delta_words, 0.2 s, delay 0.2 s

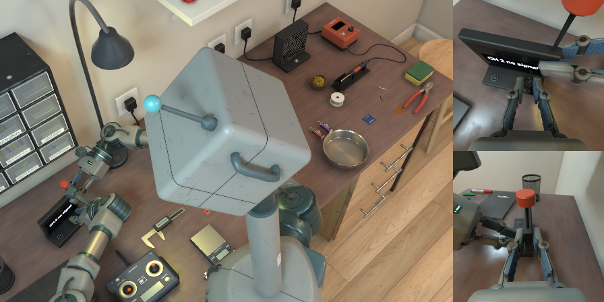R -440 1287 787, -54 35 -77, -82 -1 57, 16. L -423 1328 745, -65 70 30, 41 -1 91, 17. Base. Camera 1371, 1 80 60, 100 -1 0

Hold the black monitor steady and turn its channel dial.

R away 1 tipaway 0 close 6 L left 2 near 3 cw 17 close 6 B500500500
